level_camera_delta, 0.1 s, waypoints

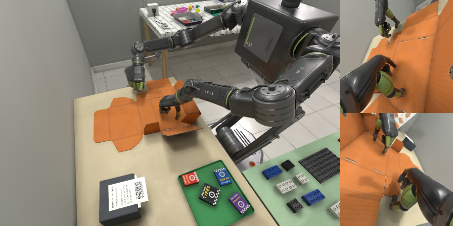R -147 614 739, 0 99 -15, 1 -15 -99, 26, tips 16 19 106, 16 75 107, 6 44 74, -10 40 66, -21 39 60. L -1 619 576, -5 99 -9, 87 0 -49, 48, tips 14 -4 123, 15 -90 124, 6 -44 75, -10 -40 66, -21 -39 60. Base. Camera 1415, 0 73 69, 100 -1 0

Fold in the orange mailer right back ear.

R496517497500500500500t500500500i500500500m500500500r499500500l500500500 L501518499500501499497t498494500i502497500m500500500r500500501l500500500 B500500499
